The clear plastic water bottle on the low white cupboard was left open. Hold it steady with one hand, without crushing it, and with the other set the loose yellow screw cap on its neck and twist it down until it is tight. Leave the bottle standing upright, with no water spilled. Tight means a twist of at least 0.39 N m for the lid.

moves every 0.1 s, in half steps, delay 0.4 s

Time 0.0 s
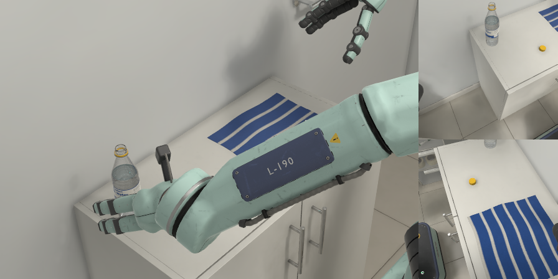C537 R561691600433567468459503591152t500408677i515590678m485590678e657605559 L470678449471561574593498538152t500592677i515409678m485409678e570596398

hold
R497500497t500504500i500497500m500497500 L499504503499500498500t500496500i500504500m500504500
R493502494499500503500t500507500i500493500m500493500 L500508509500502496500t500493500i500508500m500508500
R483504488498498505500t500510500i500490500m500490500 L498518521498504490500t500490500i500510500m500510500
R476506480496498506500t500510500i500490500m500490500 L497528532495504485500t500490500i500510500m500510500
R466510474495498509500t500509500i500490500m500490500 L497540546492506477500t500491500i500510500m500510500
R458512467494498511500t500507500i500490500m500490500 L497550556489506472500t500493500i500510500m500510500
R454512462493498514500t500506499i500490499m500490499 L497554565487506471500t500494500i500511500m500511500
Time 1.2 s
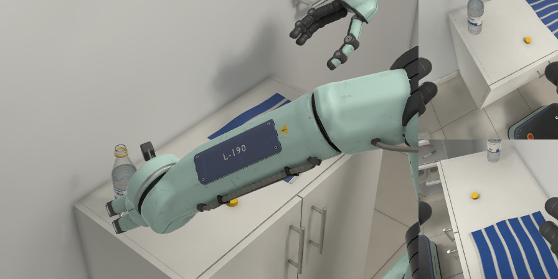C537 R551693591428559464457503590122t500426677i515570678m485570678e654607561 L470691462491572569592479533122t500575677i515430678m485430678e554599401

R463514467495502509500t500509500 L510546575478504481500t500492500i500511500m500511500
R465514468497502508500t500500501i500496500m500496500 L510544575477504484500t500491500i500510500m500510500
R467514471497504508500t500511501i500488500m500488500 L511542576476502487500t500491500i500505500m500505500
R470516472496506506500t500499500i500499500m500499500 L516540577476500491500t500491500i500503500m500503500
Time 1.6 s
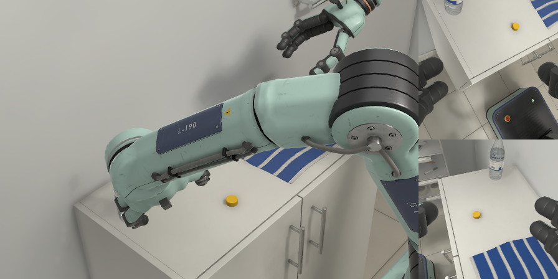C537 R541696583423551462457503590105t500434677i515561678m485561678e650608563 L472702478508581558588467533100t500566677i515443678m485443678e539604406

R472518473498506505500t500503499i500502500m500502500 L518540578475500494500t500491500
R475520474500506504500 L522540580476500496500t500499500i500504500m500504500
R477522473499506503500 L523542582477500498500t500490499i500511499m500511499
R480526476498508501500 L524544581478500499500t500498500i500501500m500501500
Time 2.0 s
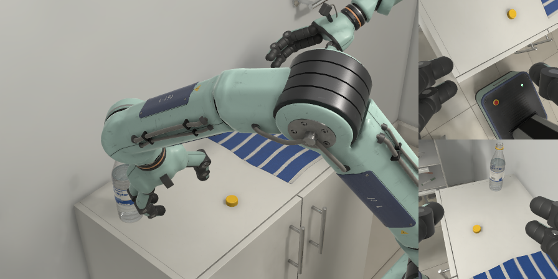C537 R534699577420546463459503591088t500442678i515553678m485553678e647610565 L475712493518589543585464538081t500555677i515452678m485452678e527609418

R483528477500508500500 L529546581478500504500t500494499i500502499m500502499
R484532479502508499500 L532550584479500507500t500501500i500495500m500495500
R487538477502508499500 L535554585480498509500
R490542478501508497500 L537560584483498510500
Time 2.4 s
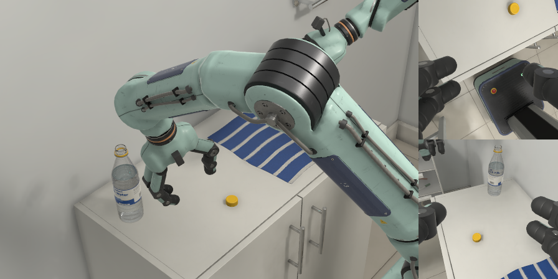C537 R528705571417544467464503593094t500441677i515558678m485558678e643611566 L481723513520595524585470544067t500548677i515457678m485457678e520615435

R493548479503508497500 L542566586484498512500
R496552482504508494500 L546572585486498513500i500499500m500499500
R500556485504508494500 L548578584487498515500
R502554486504508494500 L545574574491498515500
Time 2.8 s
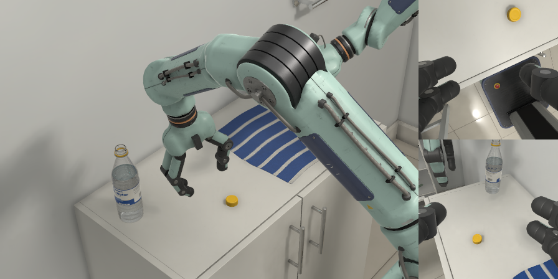C537 R525713567415546472470502595095t500441677i515558678m485558678e639613567 L488735531514598510586483549071t500548677i515454678m485454678e520621456

R503546488504508494500 L539564561493500514500
R504532489 L528546542496500511500
R502520495503502497500 L521530526
R503512497 L509514514502498504500
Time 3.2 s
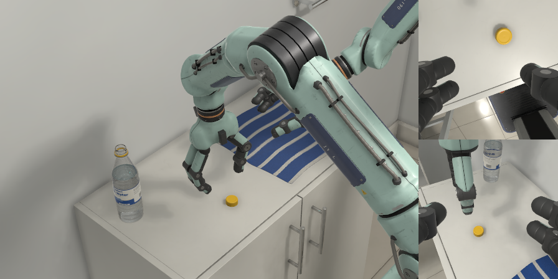C537 R525724564416549478475501597095t500441677i515558678m485558678e633616569 L497750546506600502586494551072t500548677i515454678m485454678e526630479

L504504505501500502500
L502500499
hold
R498500501
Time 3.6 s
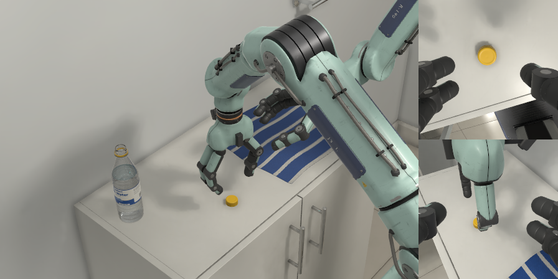C537 R526729562417552481477500597095t500441677i515558678m485558678e630618568 L501757552500600500586500551072t500548677i515453678m485453678e530634487

L497506499t500496500i500504500m500504500e492504497
L498516501t500493500i500507500m500507500e489510501
L498526501t500490500i500510500m500510500
L500534500t500489500i500512500m500512500
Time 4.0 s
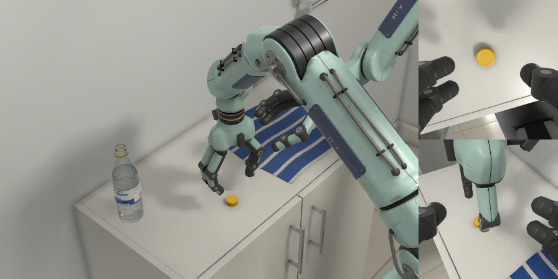C537 R526729562417552481477500597095t500441677i515558678m485558678e630618568 L502757552500600500586500551072t500548677i515453678m485453678e530634487

L500542500t500489500i500512500m500512500
L498544501t500497499i500502500m500502500
L498540501t500494498i500504499m500504499
L499536498t500497500i500502500m500502500
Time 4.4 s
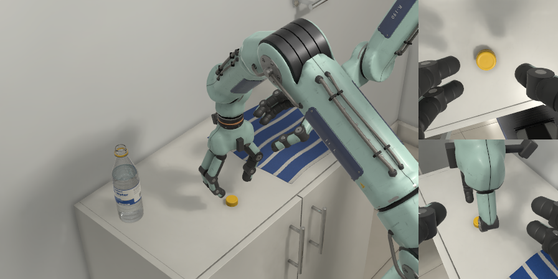C537 R526729562417552481477500597095t500441677i515558678m485558678e630618568 L501763552500600500586500551050t500537677i515465678m485465678e528637489

L499526498t500499500i500502500m500502500
L500518500t500497500i500503500m500503500
L500510500t500500501i500501500m500501500
Lt500498500i500501500m500501500
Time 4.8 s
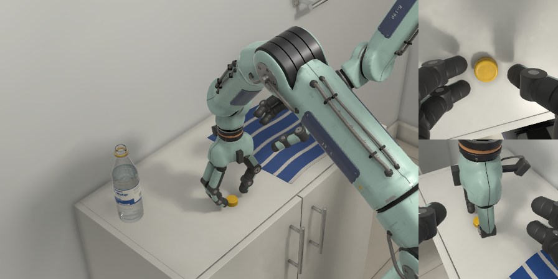C537 R526729562417552481477500597095t500441677i515558678m485558678e630618568 L501771553500600500586500551040t500531676i515469677m485469677e527642492

Lt500495499i500503499m500504499
Lt500493498i500506499m500506499
R500500500 Li500505499
Lt500495499i500504500m500504500
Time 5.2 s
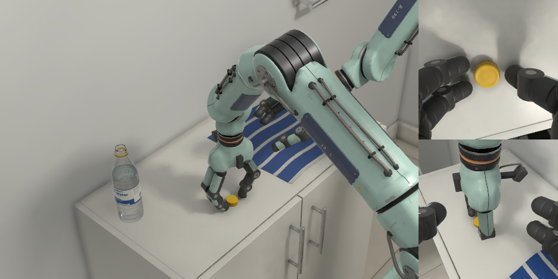C537 R526729562417552481477500597095t500441677i515558678m485558678e630618568 L501773553500600500586500551037t500530676i515470678m485470678e526643492

L503502501t500497500i500504500m500504500
Lt500497500
Lt500497500i500503500m500504500
L502502499t500496500i500503500m500504500
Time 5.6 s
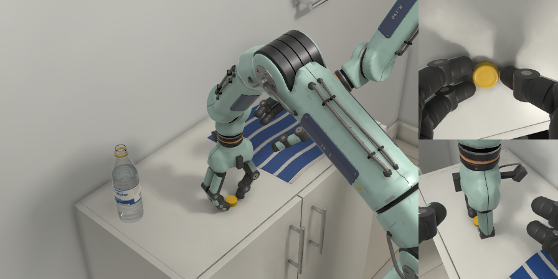C537 R526729562417552481477500597095t500441677i515558678m485558678e630618568 L501773552500600500586500551026t500523674i515475677m485475677e526643492

Lt500496499m500505499
L500490500500492500500t500496499i500504499m500506499
L497470499500480500500t500495499
L485444496500460500500
Ri500499500m500499500 L469424495500442500500
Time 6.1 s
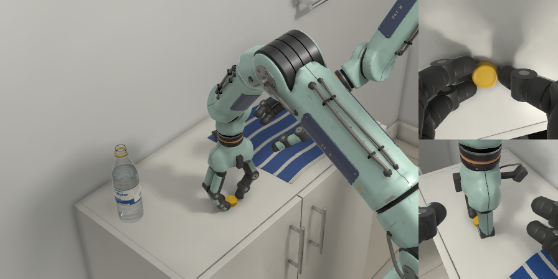C537 R526729562417552481477500597095t500441677i515558678m485558678e630618568 L501773553500600500586500551023t500522675i515477677m485476677e527643492

R489504496 L450416492500432500500t500494498
R470512492t500503500i500497500m500497500 L436414490500428500500i500504500m500506499
R448522487t500501500i500498500m500498500 L426416488500428500500e495484480
R429530484t500501500 L422418488499428498500
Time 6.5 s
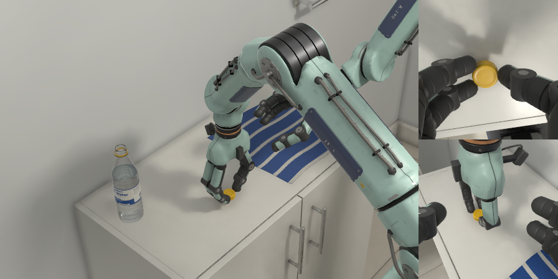C537 R526729562417552481477500597094t500441677i515558678m485558678e630618568 L497762552500600500569500573022t500522676i515478677m485476677e529637490

R416534480t500504500i500496500m500496500 L420420489499428498500
R408536478t500499500i500499500m500499500 L420422489500428500500
R406538477t500501500 L419424487498430501500
R404538478t500499500i500502500m500502500 L416428486498430501500
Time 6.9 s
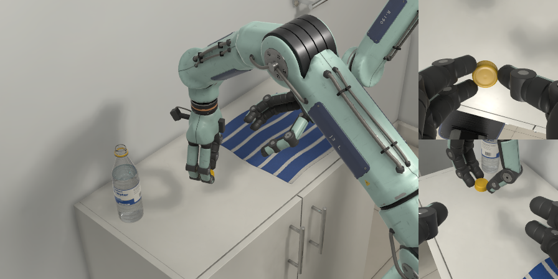C537 R515733560417552480477500597091t500442677i515556678m485556678e621622568 L482744550500600500521500598022t500522676i515478678m485477678e529633486

R408538478 L422438488500432500500
R416534481i500501500m500501500 L431450490500438500500
R421530481 L439458491498446501500
R414532480e445556481 L448468493498456501500
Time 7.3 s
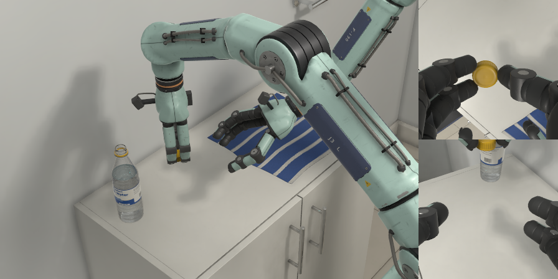C537 R492743555417552480477500597089t500443677i515555678m485555678e603632566 L462725547500600500462500592022t500522676i515478678m485477678e526637486

R408534478e445562481 L462480493500468500500
R411530479e450562481 L480492496500484500500
R424522482e457556483
R441516487e469544486 L500500500
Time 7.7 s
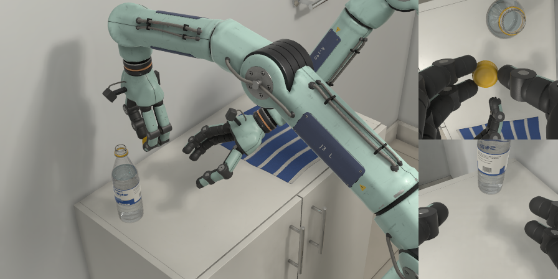C537 R477749551417552480477500597090t500443677i515555678m485555678e591644562 L451717545500600500433500574022t500522676i515478678m485477678e519648488

R459510492e480530490
R478504495e490514493
Re497504497
hold
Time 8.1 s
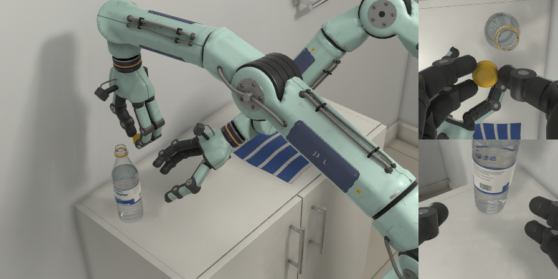C537 R460755547417552480477500597090t500443677i515555678m485555678e582656559 L449716545500600500427500569022t500522676i515478678m485477678e517651489

R501498502
hold
hold
R493502499
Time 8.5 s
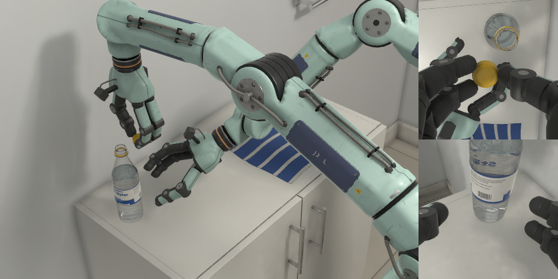C537 R457755546417552480477500597090t500443677i515555678m485555678e580658558 L449716545500600500428500569022t500522676i515478678m485477678e517651489

R479504497
R463508495
R450510492i500499500m500499500
R447510491t500504500i500496500m500496500
R448508493t500505500i500495500m500495500
R456506496t500505500i500495500m500495500
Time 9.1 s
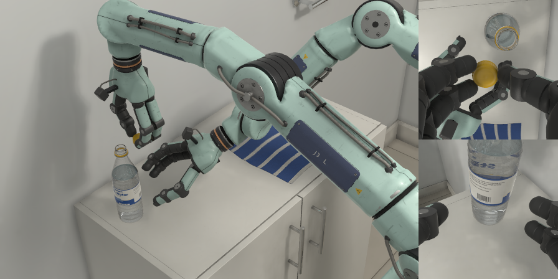C537 R453756546417552480477500597090t500443677i515555678m485555678e579662558 L449716545500600500428500569022t500522676i515478678m485477678e517651489

R466502494t500505500i500495500m500495500e478520466
R480500494t500505500i500495500m500495500e485508472
Rt500505500i500495500m500495500e494502487
Rt500505500i500495500m500495500
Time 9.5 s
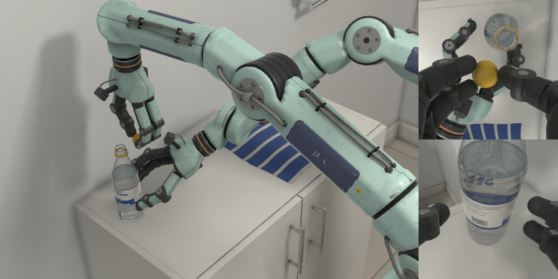C537 R443758544417552480477500597083t500447677i515552678m485552678e574673556 L449716545500600500428500569022t500522676i515478678m485477678e517651489

Rt500505500i500495500m500495500
Rt500505500i500495500m500495500
Rt500505500i500495500m500495500
Rt500505500i500495500m500495500
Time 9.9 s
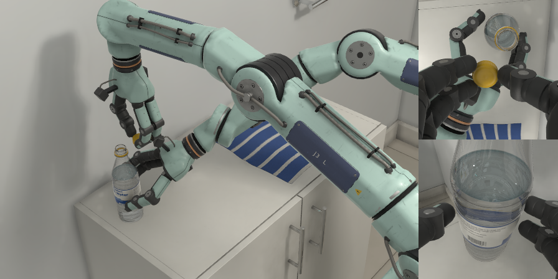C537 R440758543417552480477500597072t500452677i515546678m485546678e572673552 L449716545500600500428500569022t500522676i515478678m485477678e517651489

Rt500501500i500495500m500495500
R502498499t500499500i500495500m500495500
R505496497t500505499i500497499m500497499
R510496493t500514497i500492498m500492498e510490511
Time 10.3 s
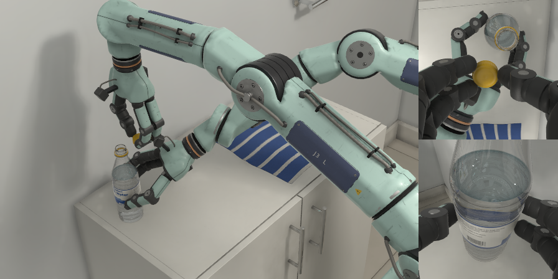C537 R440758543417552481477500597061t500458677i515541678m485541678e572674552 L449716545500600500428500569022t500522676i515478678m485477678e517651489

R515496491t500522495i500488497m500488497e510486511
R518496487t500521495i500486497m500486497e510480507
R521498488t500520495i500485497m500484497e505476497
R517500490t500519495i500484497m500483497
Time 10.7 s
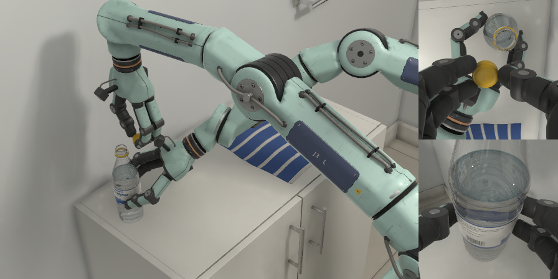C537 R440758543417552481477500597058t500458677i515538678m485538678e573673554 L449716545500600500428500569022t500522676i515478678m485477678e517651489

R513502494
R507502497
hold
hold
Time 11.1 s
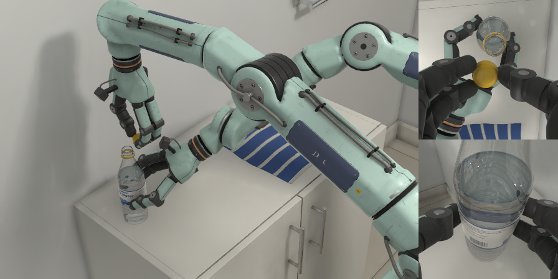C537 R445758541417552481477500597052t500463676i515537677m485537678e574669553 L449716545500600500428500569022t500522676i515478678m485477678e517651489

hold
hold
L493498494
L485500487
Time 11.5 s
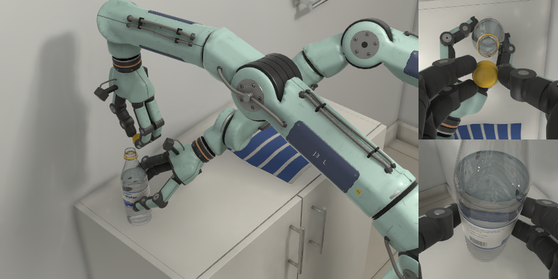C537 R445758540417552481477500597051t500463676i515536677m485536678e574668553 L449716545500600500428500569022t500522676i515478678m485477678e517651489

R500502500500502500500 L479502483
L477504484
R500502500500500500500 L481508487
L487510491
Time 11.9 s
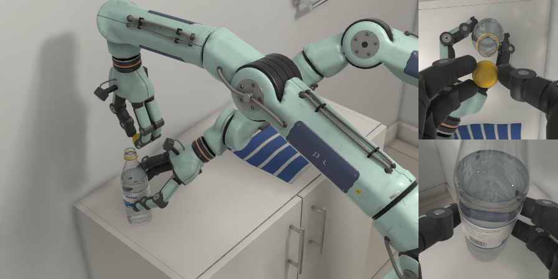C537 R445758540417552481477500597051t500463676i515536677m485536678e574668553 L447716543500600500428500569022t500522676i515478678m485477678e516652488

L496512495
L499514498
L500514500
R501502502 L501512502
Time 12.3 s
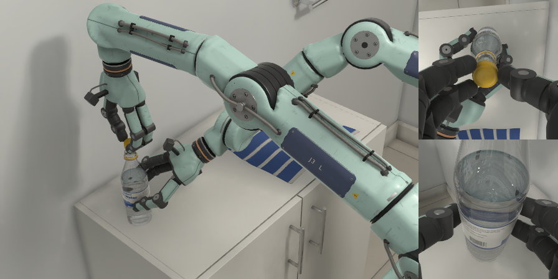C537 R445758540417552481478500597051t500463676i515536677m485536678e574668552 L443717541500600500428500569022t500522676i515478678m485477678e513656487

L500510500
L500508500
hold
hold
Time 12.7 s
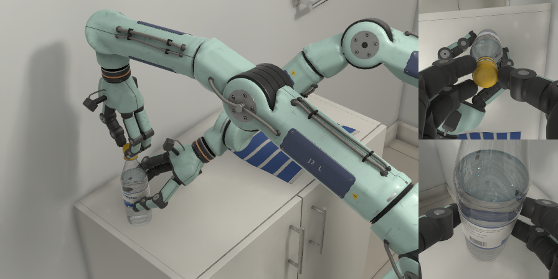C537 R445758540417552481478500597051t500463676i515536677m485536678e574668552 L443720540500600500428500569022t500522676i515478678m485477678e514655487

L500510500t500495499m500505499
L500516500t500498500i500501500m500502500
L500516500t500501500i500499500m500499500
Lt500498499i500503499m500503499
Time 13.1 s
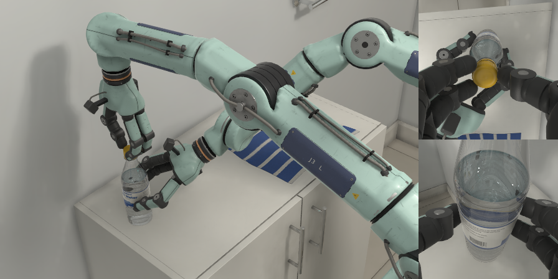C537 R446758540417552481478500597051t500463676i515536677m485536678e574668552 L443721540500600500428500569022t500522675i515478678m485476678e514655487

L499510503500506500500t500486495i500512496m500512496
L501504502500514500500t500475490i500520493m500520493
L501504502500530500500t500473488i500522492m500522492
L501504502500548500500
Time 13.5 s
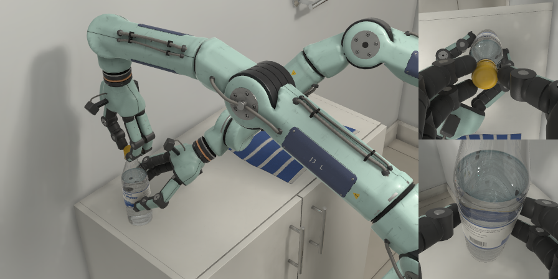C537 R446758540417552481478500597051t500463676i515536677m485536678e574668552 L443723540500600500427500569023t500523676i515477678m485476678e514654487

L502504499500570500500
L502504499500584500500
L502506499500590500500
L502506499500592500500
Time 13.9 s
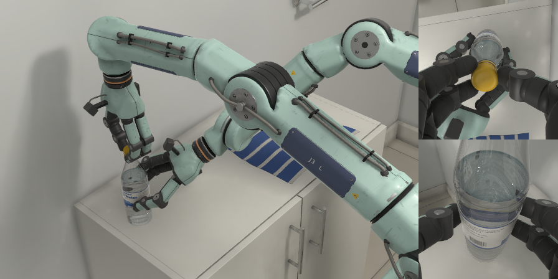C537 R445758540417552481478500598051t500463676i515536677m485536678e574668552 L443723541500600500440500580019t500520675i515479677m485478677e514654487

L502506499500592500500
L502506499500592500500
L501506497499592498500
L501506497499590498500
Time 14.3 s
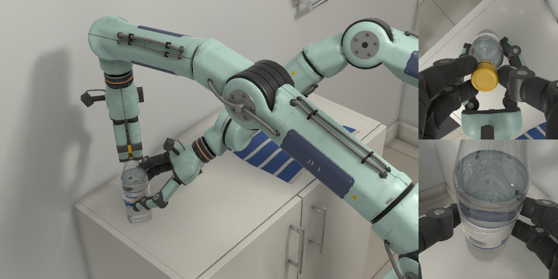C537 R445758540417552481478500598051t500463676i515535677m485536678e574668552 L444723541500600500496500600019t500520675i515479677m485478677e513653485

L501506497500588500500
L500506496500588500500
L500506496500588500500
L498506496500588500500
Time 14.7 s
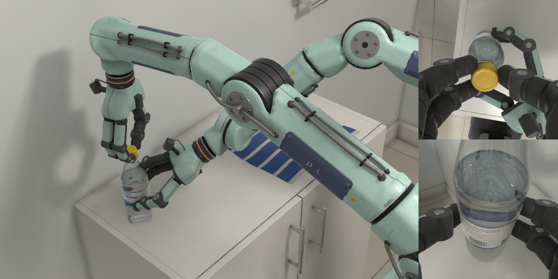C537 R445758540417552481478500598051t500463676i515535677m485536678e574668552 L444724541500600500560500580019t500520675i515479677m485478677e512652484

L498506496500588500500
L498506496499588498500
L498506496497588499500
L497506497498588501500
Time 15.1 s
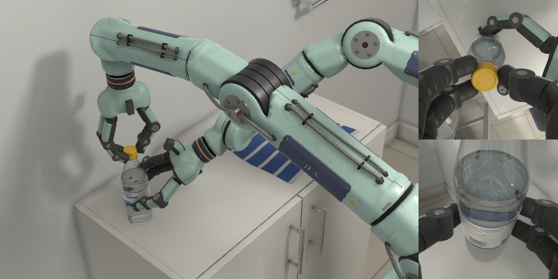C537 R445758540417552481478500598051t500463676i515536677m485536678e574668552 L445724540500600500596500528019t500520675i515479677m485478677e512650481

L498506496500588500500
L497506497500588500500
L497506497500588500500
L497506499500588500500e486506489
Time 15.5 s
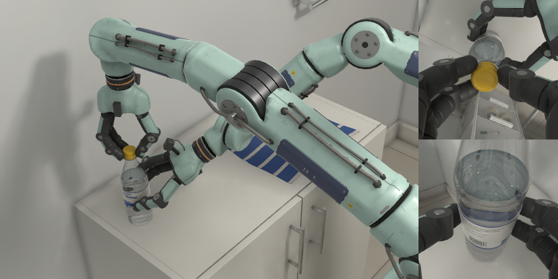C537 R446758540417552481478500598051t500463676i515536677m485536678e574668552 L445724540500600500593500464019t500520675i515479677m485478677e510651480

L495506498500586500500
L495506498500584500500
L496506500498584501500
L496506500498586501500
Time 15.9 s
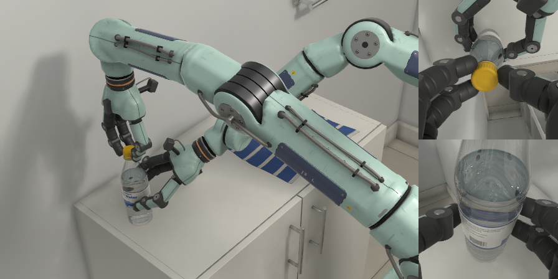C537 R446758540417552481478500598051t500463676i515536678m485536678e574668552 L444724539500600500553501415019t500520675i515479677m485478677e509651478

L496506500500586500500
L497506499500584500500
L498506501498584501500
L496506502498580501500
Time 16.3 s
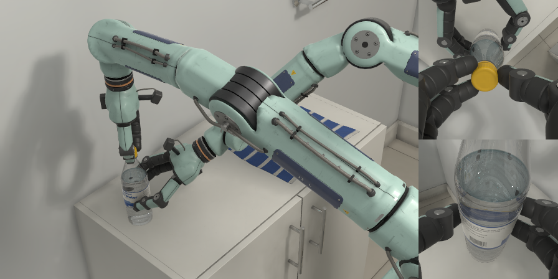C537 R446758540417552481478500598051t500463676i515536678m485536678e574668553 L444724539500600500485500401019t500520675i515479677m485478677e508652477

L496504502500574500500
L496504502500556500500
L498504501498528501500
hold
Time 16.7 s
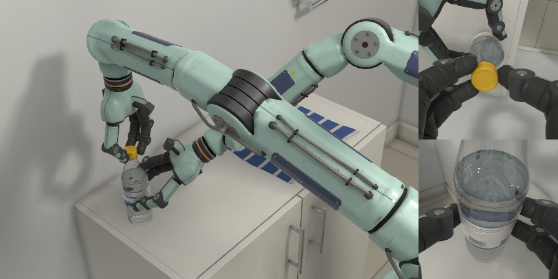C537 R446758540417552481478500598050t500462676i515535677m485535677e574667552 L444724539500600500437500423019t500520675i515479677m485479677e507653477

hold
hold
Ri500489498m500487497 L497504499500522500500
L497504499500536500500
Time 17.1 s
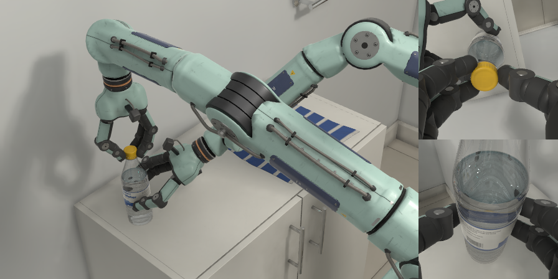C537 R445758540417552482479500598050t500462676i515534677m485535677e573667552 L443724540500600500416500445019t500520675i515479678m485479677e507654477

L497504499498528501500t500474487i500523491m500519493
Lm500516494
hold
hold
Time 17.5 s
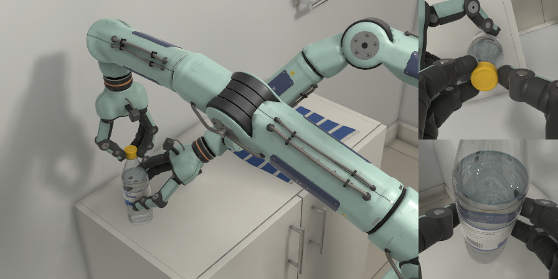C537 R445758541416552482479500598050t500462676i515534677m485535677e573667552 L443724540500600501412501453019t500520675i515478678m485480677e506654477

L498502496500502500500t500486495i500513496m500508498
Rt500514496i500492498m500490498 Lt500501500i500501500m500501500
Rt500505499i500497499m500496499 L497500499i500500501m500499500
Rt500499500i500501500m500500501 L497498499t500501500i500500499
